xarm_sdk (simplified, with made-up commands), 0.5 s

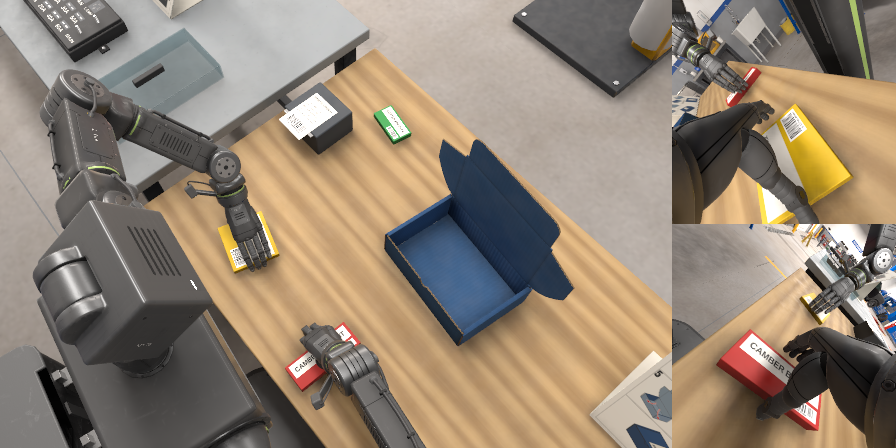R 257 3 826, 0 -1 -100, -10 100 -1, 78, tips 13 -6 104, 17 85 105, 4 85 105, -10 85 102, -23 81 89. L 257 312 813, -1 0 -100, 18 98 -1, 81, tips 13 31 89, 18 -110 90, 3 -110 91, -10 -111 88, -26 -105 70. Base. Camera 164 -292 2034, 21 39 -90, 84 -55 -4
right.set_servo_cartesian([257.4, 3.3, 826.3, -179.6, -0.2, -174.4])
right.set_gripper_position(822)
right.move_thumb(12.9, -5.7, 104.4)
right.move_index(17.2, 85.0, 105.2)
right.move_middle(3.5, 84.7, 105.2)
right.move_ring(-10.2, 84.8, 102.2)
right.move_little(-22.9, 81.3, 89.1)
left.set_servo_cartesian([257.0, 312.2, 812.6, -179.7, -0.3, 169.4])
left.set_gripper_position(850)
left.move_thumb(12.7, 31.2, 89.0)
left.move_index(17.7, -110.0, 89.6)
left.move_middle(2.9, -110.1, 91.2)
left.move_ring(-10.3, -111.0, 87.5)
left.move_little(-26.1, -105.4, 69.6)
base.move(0.0, 0.0, 0.0)

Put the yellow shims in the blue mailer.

right.set_servo_cartesian([258.1, 3.9, 819.4, -179.6, -0.1, -174.4])
right.set_gripper_position(821)
right.move_thumb(12.9, -5.6, 104.4)
right.move_middle(3.6, 84.8, 105.2)
right.move_ring(-10.2, 84.5, 102.1)
right.move_little(-23.4, 84.0, 87.7)
left.set_servo_cartesian([256.0, 312.4, 805.3, -179.9, -0.1, 169.4])
left.move_thumb(12.7, 31.4, 88.9)
left.move_middle(2.9, -110.3, 91.1)
left.move_little(-26.3, -105.4, 69.3)
base.move(-0.1, 0.0, 0.0)
